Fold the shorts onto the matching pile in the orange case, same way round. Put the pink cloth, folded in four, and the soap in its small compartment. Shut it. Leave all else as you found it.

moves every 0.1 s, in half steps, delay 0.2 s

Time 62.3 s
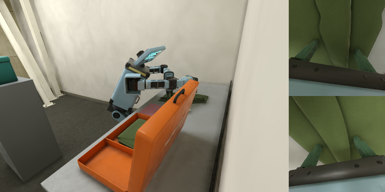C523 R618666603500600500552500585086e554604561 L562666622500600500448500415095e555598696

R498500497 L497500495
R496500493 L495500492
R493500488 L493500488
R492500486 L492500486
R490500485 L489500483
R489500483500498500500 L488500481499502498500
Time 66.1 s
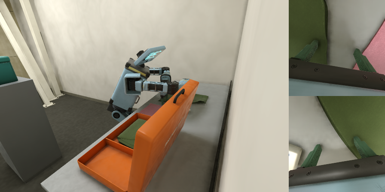C523 R602666579500600500552500585086e549601523 L543666594500600500448500415095e557600669

R488498484 L487498482
R489494486 L489494483
R492488486 L489488483
R494484490 L492484486e498484485
R496482493 L496482490
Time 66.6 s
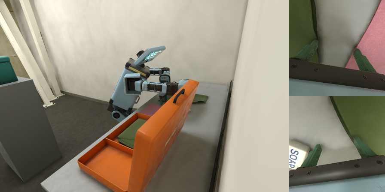C523 R599665574500600500552500586086e547600518 L540665589500600500448500415095e556600664

R498480497 L500480496
R499476498 L502476499
R501474502 L504474502
R501472502 L504472502
R502474503 L505474504
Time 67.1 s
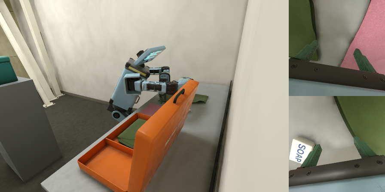C523 R599659573500600500552500586086e547597516 L539659588500600500448500415095e556596663

R502476503 L506476506
R502478503 L506478506
R502480503 L506482506
L504490502
R501498502
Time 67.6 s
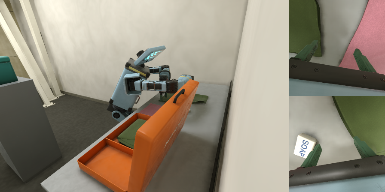C523 R599652574500600499552500586086e547594517 L541652590500600500448500415095e556593665

hold
L500500500
R500500500500502500500 L501498502
R499494503500506500500 L511494510500506500500
R500490504500510500500 L521490518500512500500
R500484507500516500500 L530486526500516500500
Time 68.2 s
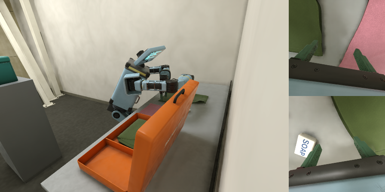C523 R599651575500600500554500584086e547594517 L542651590500600500446500416095e556592666

R498480508500520500500 L537482533500518500497
R498476508500522500500 L542478537500522500500
R497476511502524499500 L547476541500524500497
R499474513502526499500e501480506 L552472545500526500500e499482548
R499472513500528500497 L556472548500528500500
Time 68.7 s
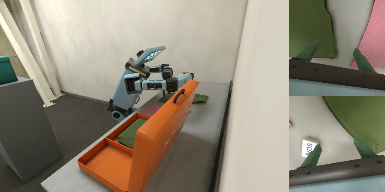C523 R599646577500600500569500573086e547591518 L552646600500600500431499427091e557591676

R499468513500530500500 L557472549500530500500
R497470511500532500500 L561470552502532499496
R499468513500532500500 L562468553502532499500
R497468514500532500500 L562468553500532500500
R497468514500532500500 L562468553499532498500
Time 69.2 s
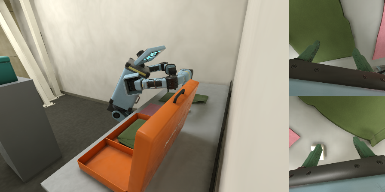C523 R598637580501600500587499550083e548586521 L568637613500600500413500450087e556587689

R499468513500532500500 L559470553499532498496
R499468513500532500500 L559470553502530499500e492484529
R499472513500530500497 L557472549502530499500e494484518
R497472511500526500497 L554472544500528500500e495488515
R499474510500524500497 L550474542500526500500
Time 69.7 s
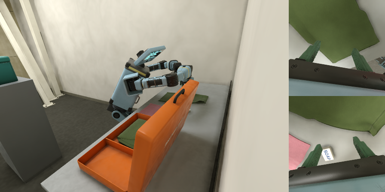C523 R598629584501600500598499521083e548582524 L585629628500600500402500478083e554584697

R499478510500524500497 L545476538501522497500
R498480508500520500500 L538480535501520497497
R499482506500516500500 L532484529500518500500
R499486506500514500500 L525488522500514500500
L514494510
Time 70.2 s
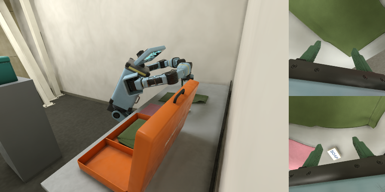C523 R597623586501600500600499501080e549578526 L596623638500600500400500499080e553583700

hold
L500500500
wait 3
B500501499
B499504497
B498507494
B498511490
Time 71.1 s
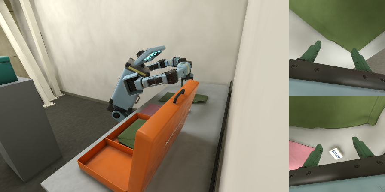C523 R597622587501600500600499497080e548578527 L598622639500600500400500502080e554582700

B497515486
B497519483
B496522480
B495525478
B495527475
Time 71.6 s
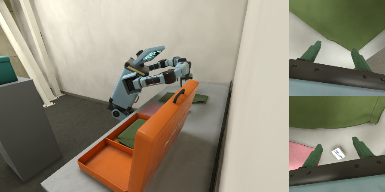C523 R594622587501600500600499493080e542578531 L598622640500600500400500507080e557582703

B495529473
B494532471
B494534469
B494536467
B493537466
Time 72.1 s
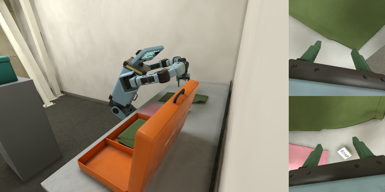C523 R588622590501600500598499482080e530578539 L597622641500600500402500517080e563582709

B493538465
B493538465
B493538465
B494538466
B494537466
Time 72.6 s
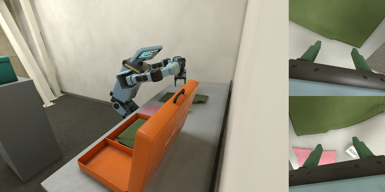C523 R581622593501600500595499469080e516578551 L597622643500600500405500530080e572582714

B494536468
B494534469
B494532471
B494530473
B495528475
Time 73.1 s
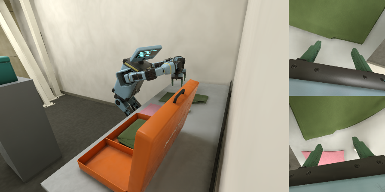C523 R574622598501600499591499458080e505578563 L597622645500600500409500542080e581582719

B495525477
B496521480
B497518483
B497515486
B497511489
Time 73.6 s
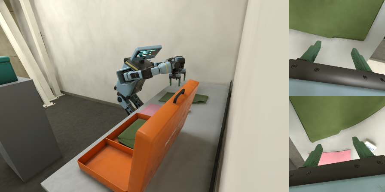C523 R570622601500600499587499450080e499578572 L597622647500600500413500550080e587582721

B498507493
B499504497
hold
hold
hold
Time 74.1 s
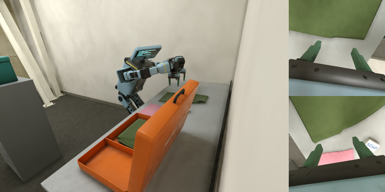C523 R569622602500600499585499447080e497578575 L596622647500600500415500552080e588582722

hold
E510497
E535490
E567482
E593475
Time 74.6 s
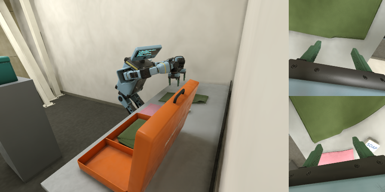C523 R569622602500600499585499447080e497578575 L596622647500600500415500552080e588582722

E601473
E588476
E557484
hold
hold
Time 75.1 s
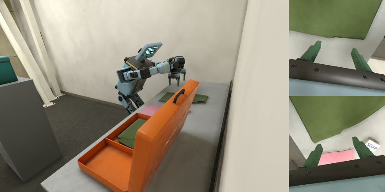C523 R569622602500600499585499447080e497578575 L597622647500600500415500552080e588582722

hold
hold
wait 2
R505516497 L505516497
R511534496 L509534495
R516550495 L514550492
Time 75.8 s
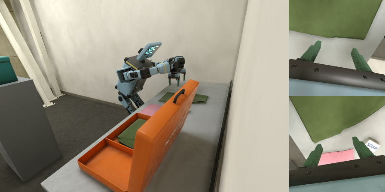C523 R569622602501600499585499447080e497579575 L597622647500600500415500552080e589583722

R517558494 L515556491
R516564492 L515562491
R516566492 L515566491
R516566492 L514568492e500528496
R515566493 L514568492
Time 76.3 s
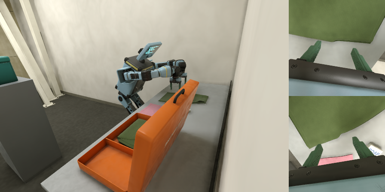C523 R573637600500600500585500447080e500587576 L601637645500600500415500552080e589592720

R511564496 L510564494
R506560499500498500500 L507558496
R503554498 L503552498
R502548499 L502548499
R502540499 L502540499
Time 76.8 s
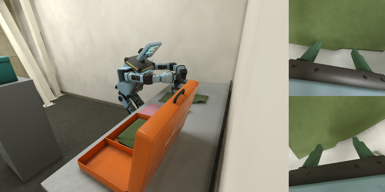C523 R577655599500600500585500448080e502596577 L603654643500600500415500552080e589600718

R502532499 L502534499
R502524499 L502526499
R500518500 L500518500
R500510500 L500508500
L500502500
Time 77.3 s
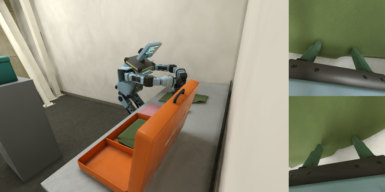C523 R577664599500600500585500448080e503600578 L604664643500600500415500552080e588604718

hold
hold
R500502500 L500502500
R500504500 L500504500
R500508500 L500506500
R500508500 L500508500
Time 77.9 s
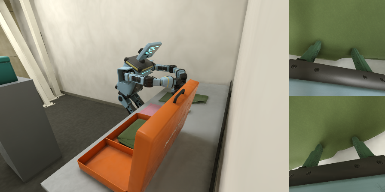C523 R577665599500600500585500448080e503601578 L604665643500600500415500552080e588605718

R500508500 L500508500
R500508500 L500508500
R500508500 L500508500
R500508500 L500508500
R500508500 L500508500
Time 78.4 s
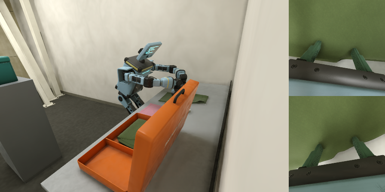C523 R577667599500600500585500448080e503602578 L604667643500600500415500552080e588606718

R500508500
L500508500
R500510500
R500510500501500502490 L500508500500500500490
R500508500501500502490 L500508500500500500490
hold
R499510498500500500503 L501510502501500502503
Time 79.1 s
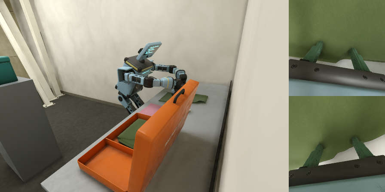C523 R577667599500600500585500448070e503602579 L604667643501600500415501552071e588606718

R499510498500500500495 L501508502501500502494
hold
hold
hold
R499508498500500500491 L500510500500500500492
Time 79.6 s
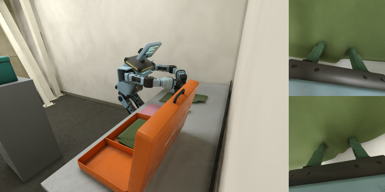C523 R577667599500600500585500448066e503602578 L604667643500600500415500552065e588606717

hold
R500510500498502501503
L501508502
R499508498501500502490 L501508502501500502494
R499508498501500502490
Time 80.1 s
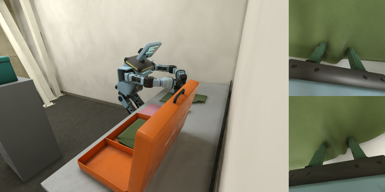C523 R577667599500600500585499447060e503602578 L604667643500600500415500552058e588606718

R499510498500500500490
R500510500500500500503 L500510500
R499510498500500500495 L500510500500500500492
R499510498501500502490 L500508500
R499508498499500503490
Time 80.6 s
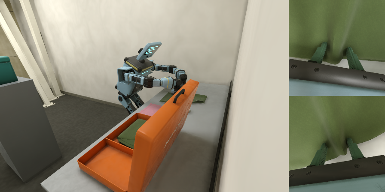C523 R577667599501600500585500448047e503602578 L604667643500600500415500553045e588606718

R500510500498500501503
R500510500500500500503 L501508502502500499493
hold
R499508498500500500494
hold
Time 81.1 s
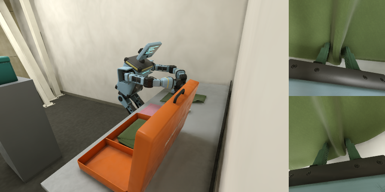C523 R577667599500600500585500448041e503602578 L604667643501600500415501553038e588606718

R499510498498500501493 L501510502501500502493
hold
R499510498501500502500
hold
R499508498500500500492 L500508500500498500493
